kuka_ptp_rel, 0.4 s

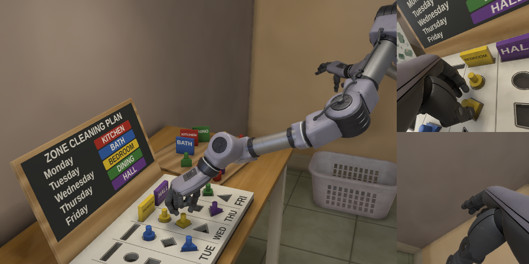R joints -13 18 128 155 49 -160, 482 -302 211, 52 -44 -74, 82 1 57, 96, tips 15 -12 123, 26 105 124, 5 106 125, -16 106 122, -40 102 103. L joints -13 56 68 27 -36 58, 353 761 77, 5 2 -100, -58 -81 -4, 26, tips 15 -26 125, 22 -67 126, 5 -67 125, -11 -40 65, -27 -38 59. Torso joints 569. Base. Camera -393 1502 745, 63 -68 -38, -73 -68 0

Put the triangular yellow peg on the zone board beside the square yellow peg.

R: PTP_REL {A1 0.01, A2 -0.08, A3 0.01, A4 -0.01, A5 -0.01, A6 -0.06}
L: PTP_REL {A1 -0.48, A2 -1.82, A3 13.29, A4 -6.54, A5 -9.59, A6 4.27}
L: GRIP(25.4)
